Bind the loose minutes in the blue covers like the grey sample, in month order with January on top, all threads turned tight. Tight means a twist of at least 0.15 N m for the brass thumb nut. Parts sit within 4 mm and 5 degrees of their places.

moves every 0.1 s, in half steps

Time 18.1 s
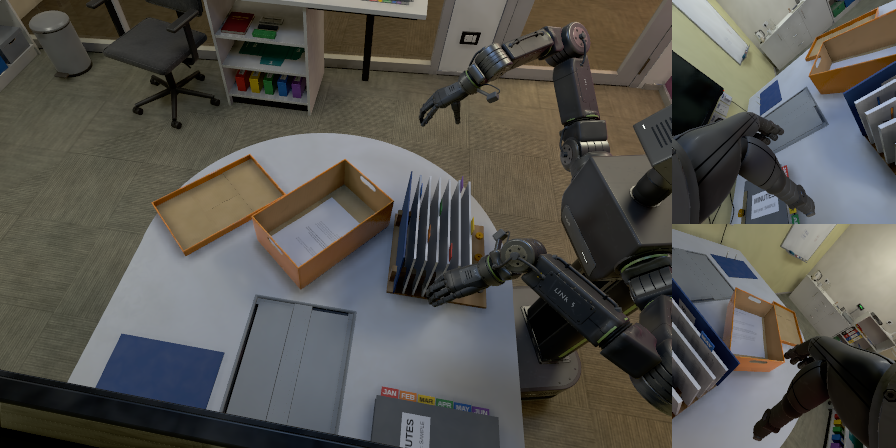C555 R578697476500600500400500494080t513490603i518589604m503590605r489590602l476588586e665663518 L570716355500600500600500506081t513510603i518411604m503410605r489410602l476412586e639668295

R502498499 L502498499
R502494499 L502496499
R502486499e499486498 L502486499e498488501
R504472499e499472498 L503472500e498472501
R504454499e500456500 L503454500e500456500
R504440499e499444498 L504440499e500446500
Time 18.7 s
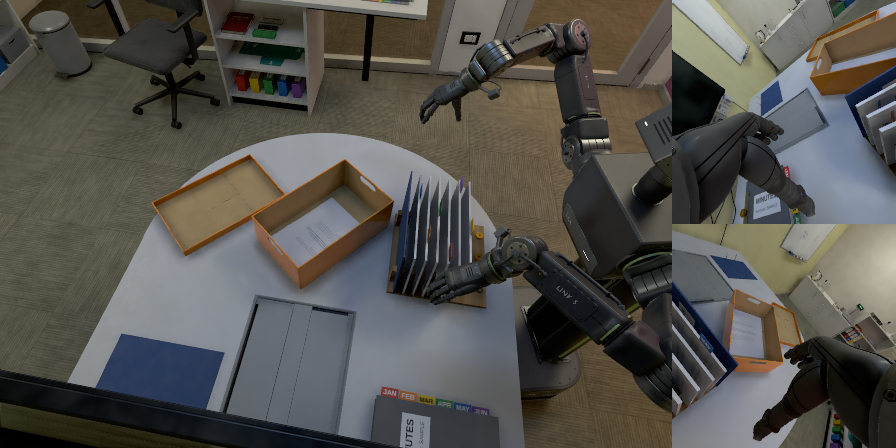C555 R578693476500600500400500494080t513490603i518589604m503590605r489590602l476588586e665660518 L570713355500600500600500506081t513510603i518411604m503410605r489410602l476412586e639665295

R503432500e498438497 L503432498e500442500
R502430499e498436497 L503430498e500440500
R502434499e498438497 L502434499e498440501
R502438499e499440498 L502438499e498440501
R502440499e499440498 L502440499e498442501
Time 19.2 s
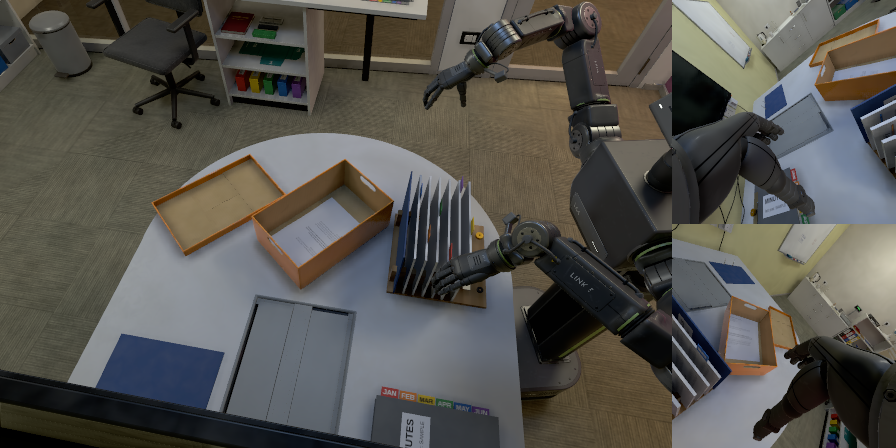C555 R578681476500600500400500494080t513490603i518589604m503590605r489590602l476588586e665648517 L570700355500600500600500506081t513510603i518411604m503410605r489410602l476412586e639653295

R503444500e497442500 L502444499e498444501
R504444499e498442501 L502444499e498444501
R503442498e498442501 L502444499e498442501
R503440498e497440500 L503442500e498442501
R502440499e499440498 L503440500e498442501
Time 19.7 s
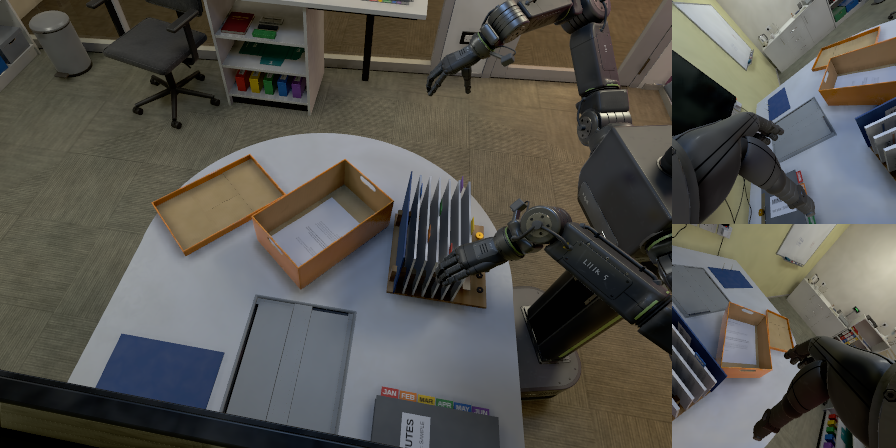C555 R578670476500600500400500494080t513490603i518589604m503590605r489590602l476588586e665637518 L570689355500600500600500506081t513510603i518411604m503410605r489410602l476412586e639642295

R503442500e499442498 L504442499e498444501
R503444500e499444498 L503444498e498444501
R503452500e498446501 L503452498e497448500
R503464498e497456502 L502466499e497458500
hold
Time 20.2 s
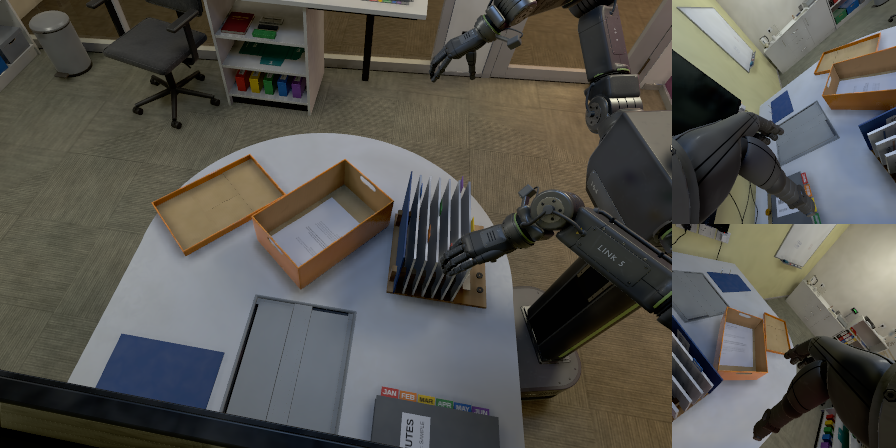C555 R578660477500600500400500494080t513490603i518589604m503590605r489590602l476588586e665627518 L570679355500600500600500506081t513510603i518411604m503410605r489410602l476412586e639631295

hold
hold
hold
R504504512500510500500t500501501i500499501m500498500r500498500l500499501 L497522500500510500500
R508512527500520497500t500507501i500493501m500493500r500493500l500495503 L490552497502520499500
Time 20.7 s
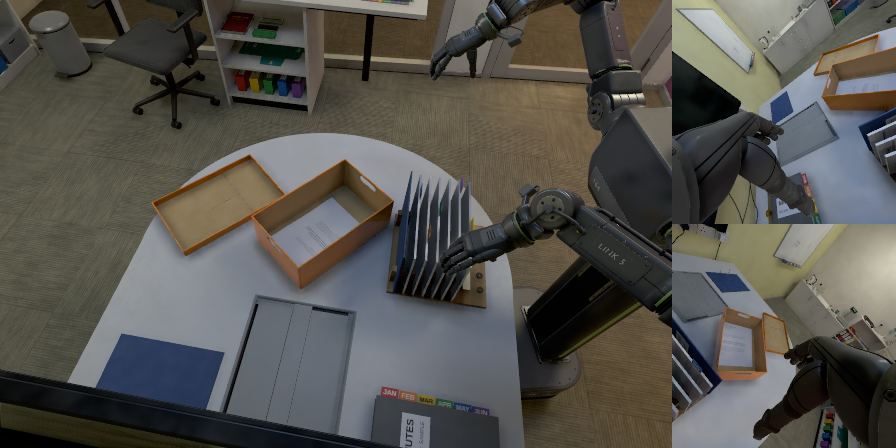C555 R578659477501600500400501496080t513491604i518587605m503588605r489588602l476587586e665625518 L570680355500600500600500504081t513510603i518411604m503410605r489410602l476412586e639630295

R514532547499532496500t500511501i500488501m500488500r500488500l500491504 L482592496500532497500
R523550563499540493500t500507501i500490500m500489500r500489500l501491504 L475620494500540497500e476560486
R533574576499544493500t500505500m500495500r500495500l500498501e533534523 L475636494500548497500e475566487
R544592583499544493500t500504500i500500499m500497500r500498500l500498501e544536524 L479640496502550496500e477568490
R552604584499540493500t500504500r500499500e551544524 L488638497502552496500e478568492
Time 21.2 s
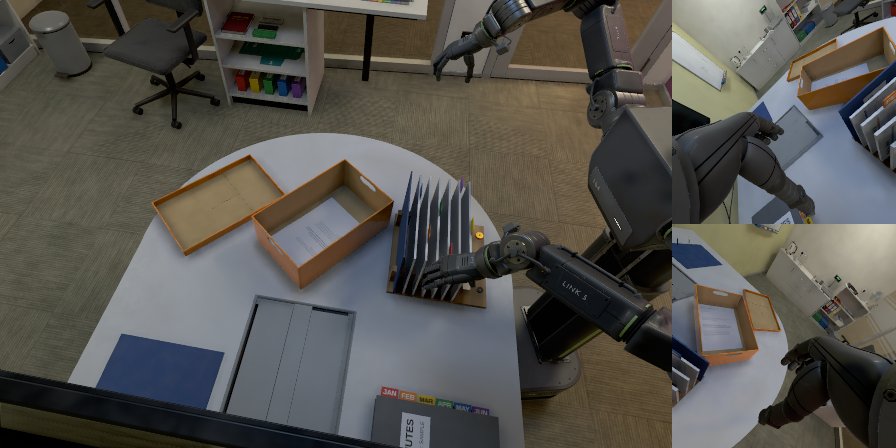C555 R583672490504600499403505522062t513502605i518576605m503577605r490577602l476579590e670631522 L565703355503600500597497476081t513510603i518411604m503410605r489410602l476412586e635641292

R557608580499538493500t500511500i500496500m500496500e554542521 L498634497503552498500e480568493
R561612576498534491500t500501500i500499500m500499500e555528513 L505630496503552498500e484564495
R562614574498532491500t500498500 L512626496503552498500e483562498
R564618570498532491500i500502500m500501500 L522620496503554498500e488558497
R565618568498532491500m500501500 L533616497503554498500e490558497
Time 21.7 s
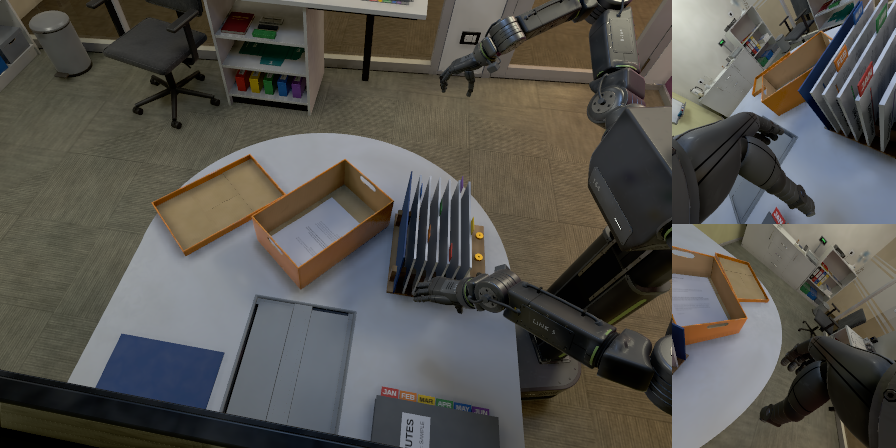C555 R594694505509599495410510543059t513504605i518575605m503575605r490576602l477578591e680635524 L566728354506600500582495443081t513510603i518411604m503410605r489410602l476412586e631653291

R566618565497532492500 L544610499504552499500e495556496
R568618561497534492500 L557606499503552500500
R568616551495538491500 L572602498503552500500
R565610541494540489500 L587598498503552500500
R554590527493536491500 L603594499504550499500
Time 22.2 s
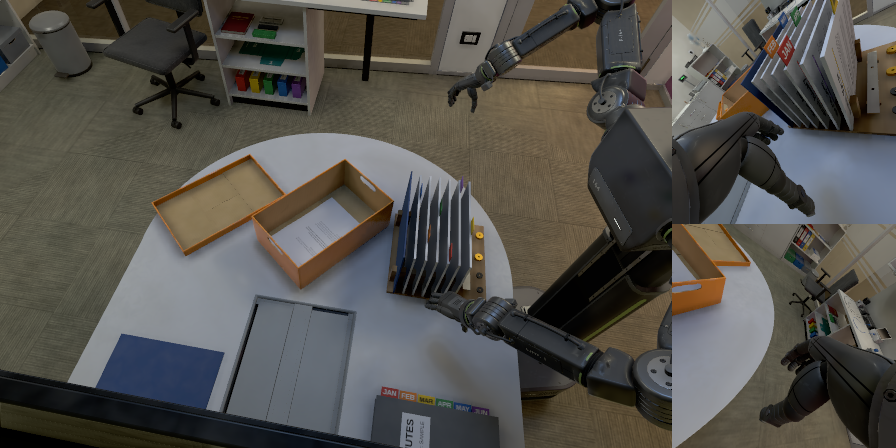C555 R606716516513599489424517563060t513503605i518575605m503575605r490576602l477578591e684635523 L579749354506600499558496418081t513510603i518411604m503410605r489410602l476412586e632665289

R541566514494530492500 L616588499504548499500
R526538505496520495500 L627578498504542499500
L636570499503536500500
L640562498503528500500e558546468
L643558498503522500500e566546467
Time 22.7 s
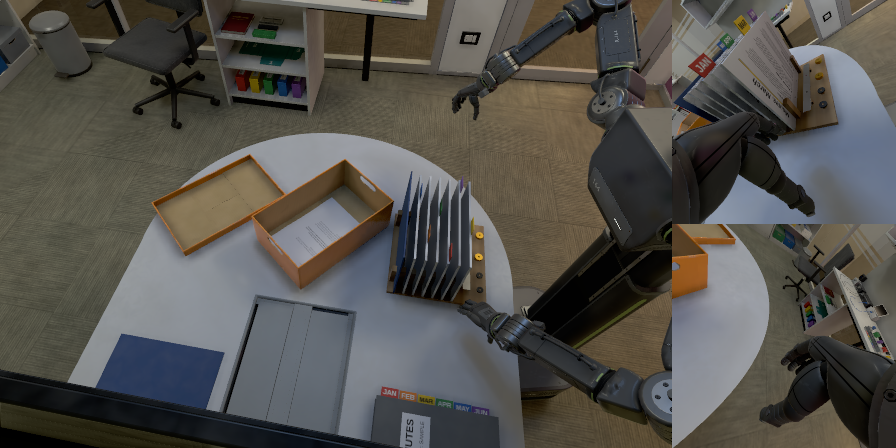C555 R610723517514598485432520571060t513503605i518575605m503575605r490576602l477578591e683637524 L603764354506600500535498406081t513510603i518411604m503410605r489410602l476412586e640674284

L644552497
L645550494
L646550493501500502500
L645552492500494503500
L644554490500484503500
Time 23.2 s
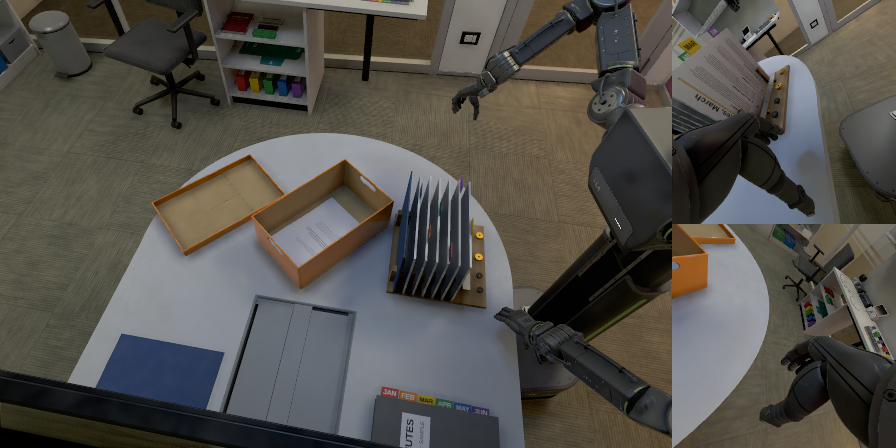C555 R610723517514598485432520571060t513503605i518575605m503575605r490576602l477578591e683637524 L631774353505600500533499406081t513510603i518411604m503410605r489410602l476412586e656683278

L640558488500476503500
L635566485498466504500
L629570481498460504500
L617574478497454502500
L604574478498450501500
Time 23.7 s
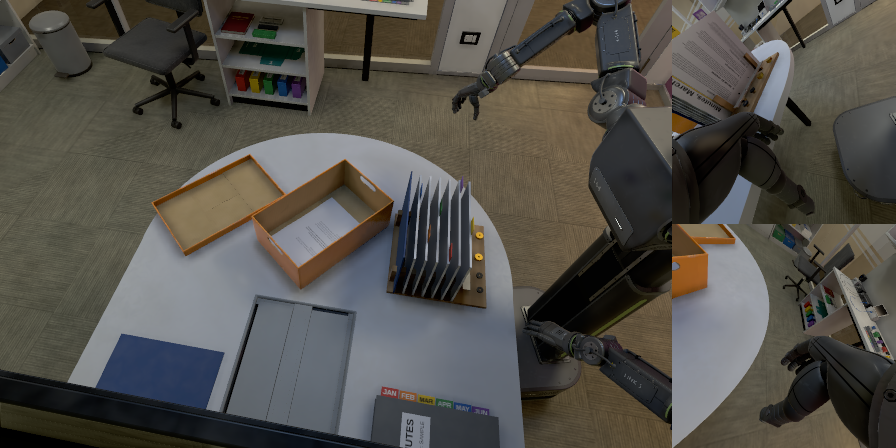C555 R610723517514598485432520571060t513503605i518575605m503575605r490576602l477578591e683637524 L655787350504600500555498416081t513510603i518411604m503410605r489410602l476412586e678693276

L587574478500448503500
L574574478500446503500e582544525
L561572481498446504500
L551572481498446504500
L541572481500448503500
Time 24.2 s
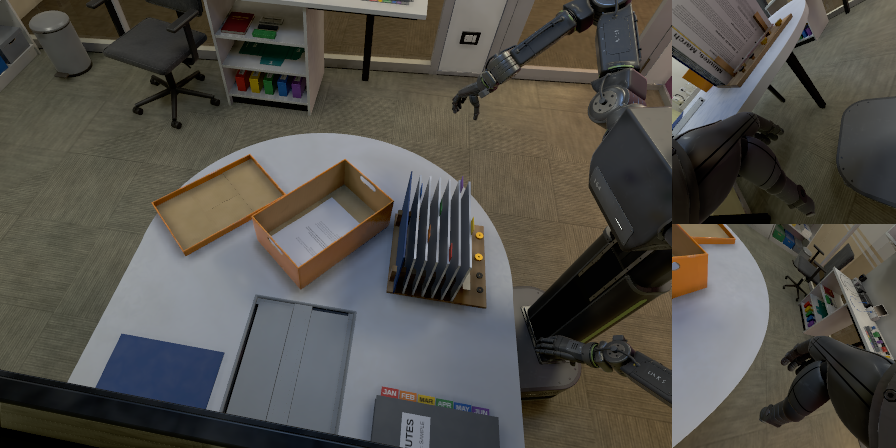C555 R610723517514598485432520571060t513503605i518575605m503575605r490576602l477578591e683637524 L667802346502600500581499441081t513510603i518411604m503410605r489410602l476412586e693702281

L535572480500448503500
L528572481498448501500
L523574480498446501500
L517574479498446501500
L510574480498446501500
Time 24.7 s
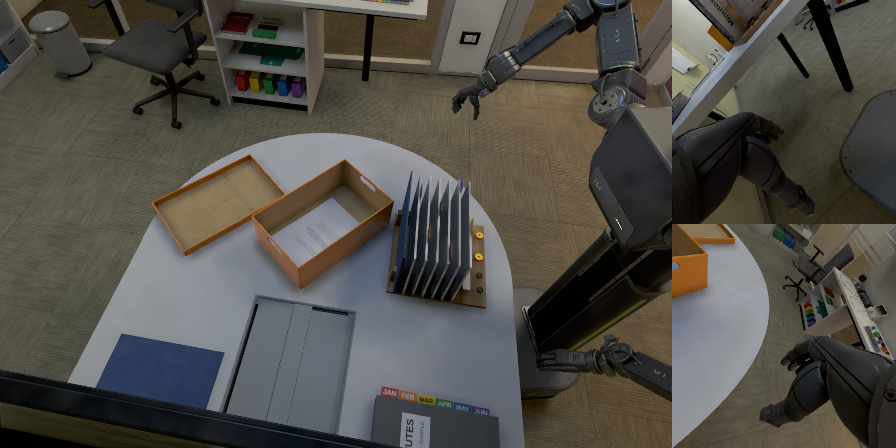C555 R610723517514598485432520571060t513503605i518575605m503575605r490576602l477578591e683637524 L672816343501600500596499473081t513510603i518411604m503410605r489410602l476412586e703711290

L508574481498448501500
L505572481498450501500e517550558
L505562484498456501500
L503548488500466500500
L501530492500478500500
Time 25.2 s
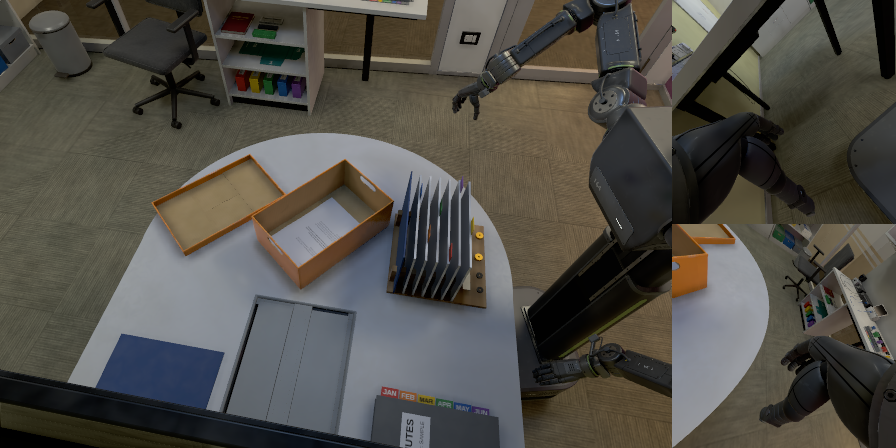C555 R610723517514598485432520571060t513503605i518575605m503575605r490576602l477578591e683637524 L673828339500600500600500502081t513510603i518411604m503410605r489410602l476412586e707721301

hold
hold
hold
L502500499
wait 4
R500498497
hold
hold
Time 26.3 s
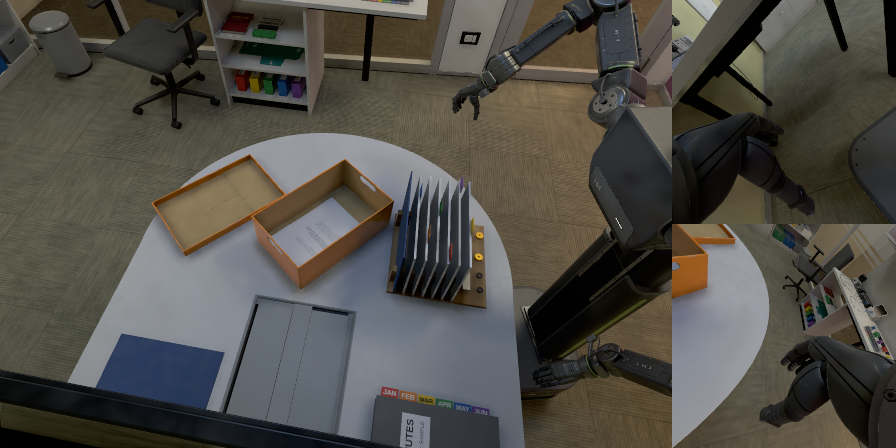C555 R610723517514598485432520571060t513503605i518575605m503575605r490576602l477578591e683637524 L673830339500600500600500506081t513510603i518411604m503410605r489410602l476412586e707722303

B500499501
B498495504
B496488508
B493482513
B492476518
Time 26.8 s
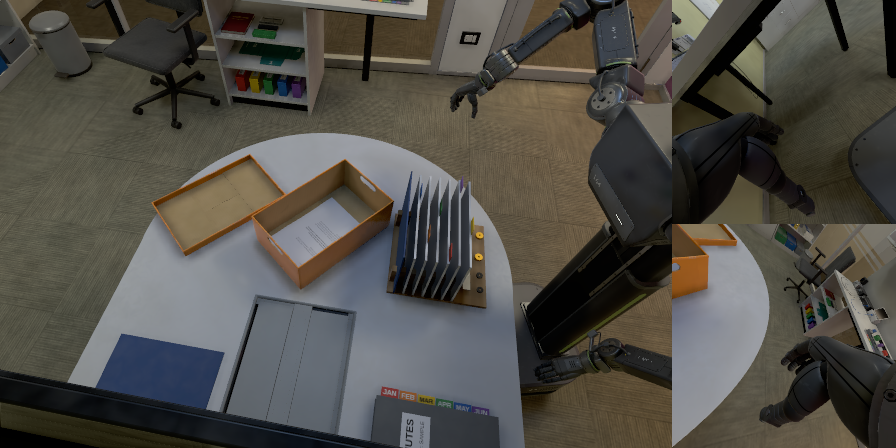C555 R608723519514598486430520569060t513503605i518575605m503575605r490576602l477578591e682637528 L676830344500600500600500508081t513510603i518411604m503410605r489410602l476412586e711722307

B490470523
B488463527
B486458530
B484454534
B483449538
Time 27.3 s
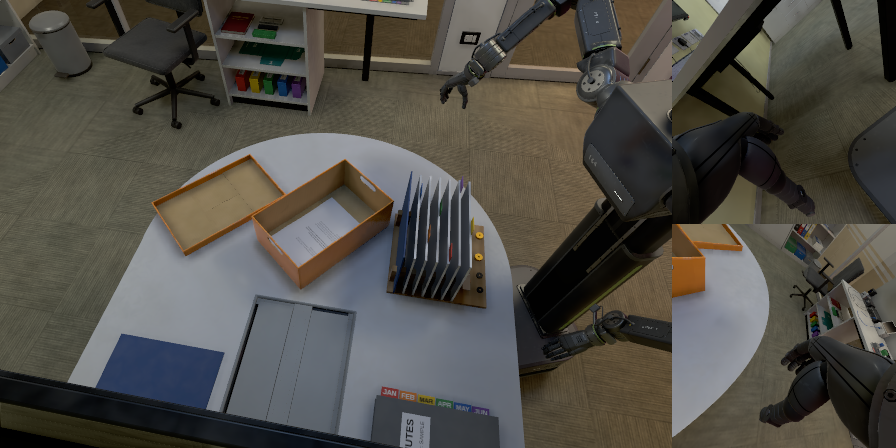C555 R602723531516598487423520561060t513503605i518575605m503575605r490576602l477578591e674637546 L688830363500600500598500519081t513510603i518411604m503410605r489410602l476412586e725722329

B482444541
B481440544
B480437546
B480434549
B479431550
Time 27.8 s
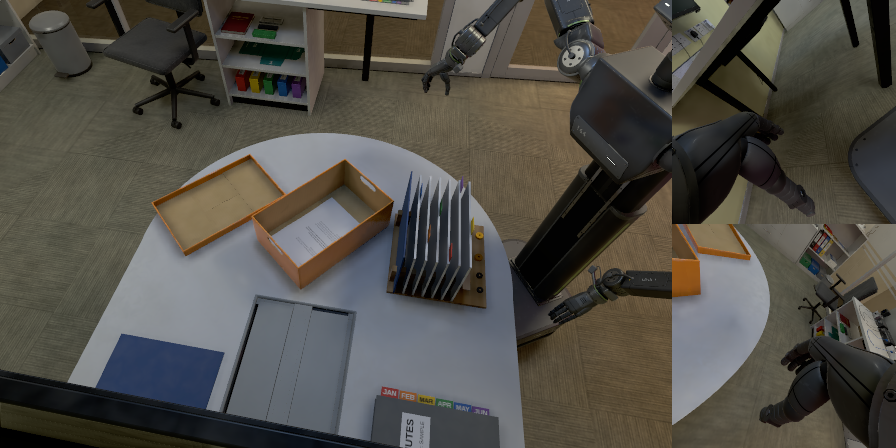C555 R589723546518598490414520547060t513503605i518575605m503575605r490576602l477578591e658637572 L701830396500600500594500535081t513510603i518411604m503410605r489410602l476412586e743722366

B478429552
R498500501 B477428553
B478428554
B478427553
B478427553
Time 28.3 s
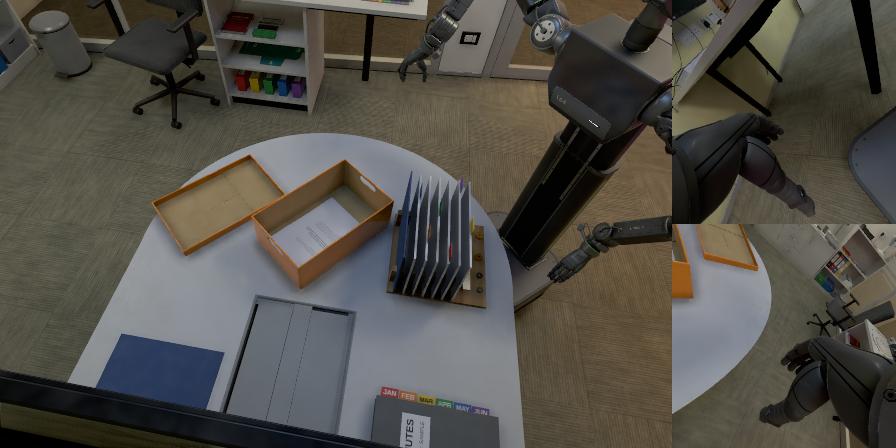C555 R571723562519598494407520530060t513503605i518575605m503575605r490576602l477578591e634637600 L710830435500600500585500552081t513510603i518411604m503410605r489410602l476412586e757722414

B477428553
B478430552
B479432550
B480435548
B480438546
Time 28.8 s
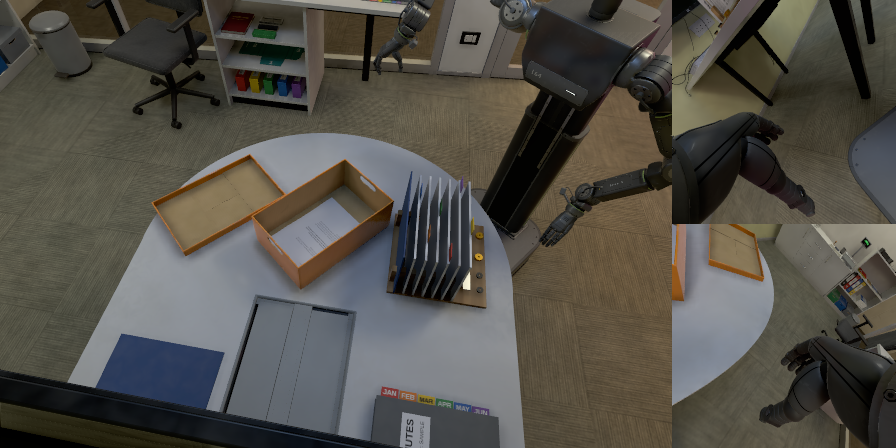C555 R551723573520598497403520513060t513503605i518575605m503575605r490576602l477578591e606637622 L711829474500600500575500567081t513510603i518411604m503410605r489410602l476412586e761722462

B481442543
B482446540
B484450536
B485455533
B487460529
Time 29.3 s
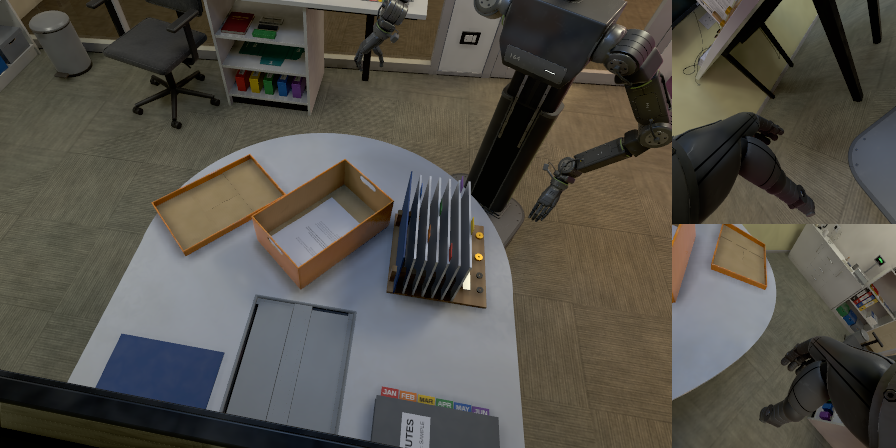C555 R535723579520598500402520500060t513503605i518575605m503575605r490576602l477578591e582637636 L707829502500600500565500576081t513510603i518411604m503410605r489410602l476412586e758722499

B488466526
B490471521
B492478517
B495484512
B497490507
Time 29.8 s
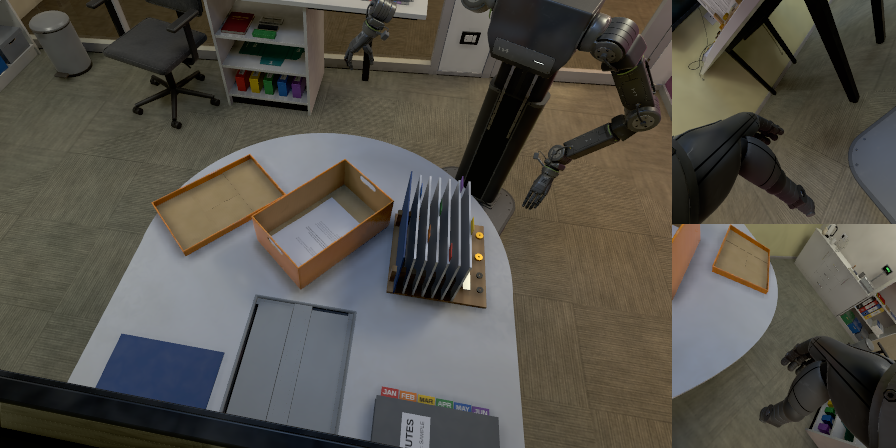C555 R528723581520598501402520493060t513503605i518575605m503575605r490576602l477578591e569637641 L704829515500600500560500580081t513510603i518411604m503410605r489410602l476412586e755722517

B498495503
B499496503
B498492506
B497486510
B495480515
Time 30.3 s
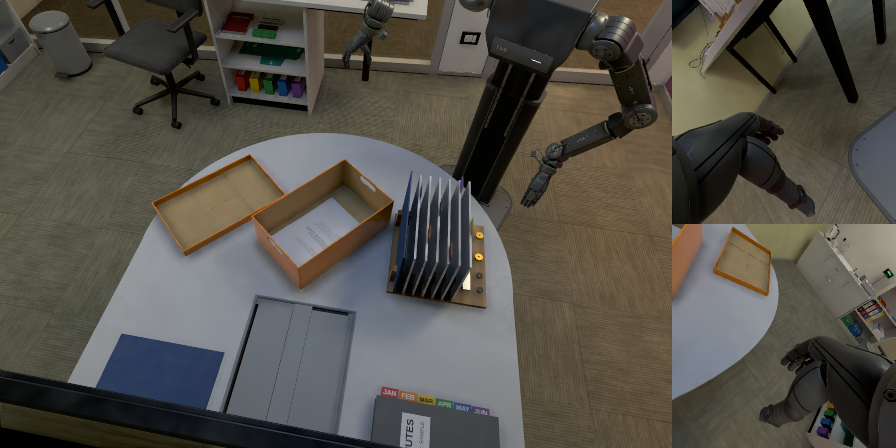C555 R525723580520598502402520491060t513503605i518575605m503575605r490576602l477578591e565637642 L703830519500600500558500581081t513510603i518411604m503410605r489410602l476412586e753722522

B493474519
B492468523
B491463526
B490458530
B489453534
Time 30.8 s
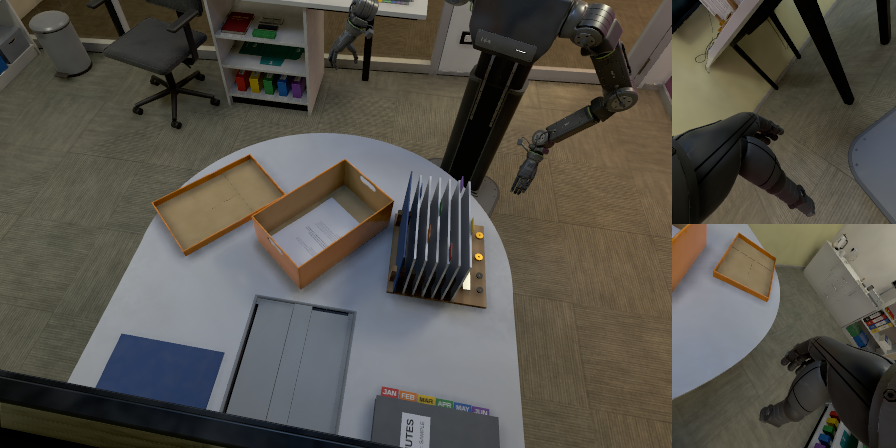C555 R512723582520598504404520482060t513503605i518575605m503575605r490576602l477578591e548637646 L695830537500600500550500586081t513510603i518411604m503410605r489410602l476412586e746722543

B489449537
B488445539
B487441542
B486438545
B486435547
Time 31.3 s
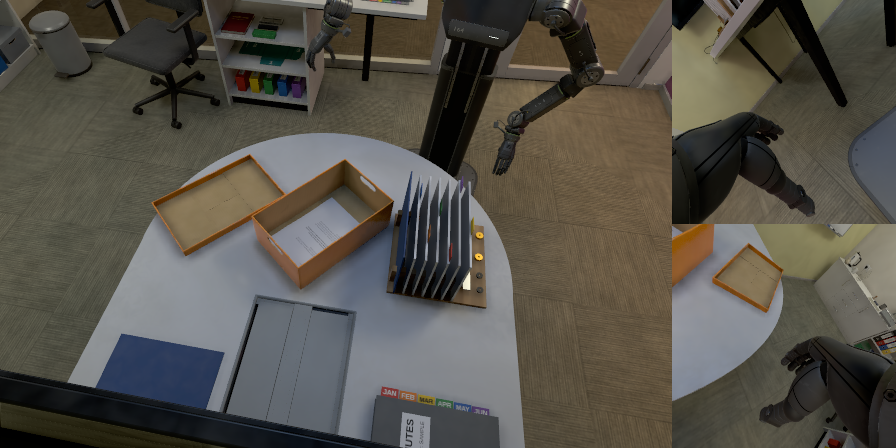C555 R492723580519598507407520468060t513503605i518575605m503575605r490576602l477578591e518637649 L679830563500600500537500593081t513510603i518411604m503410605r489410602l476412586e729722576

B485433548
B485431550
B485429551
B485428552
B484428552
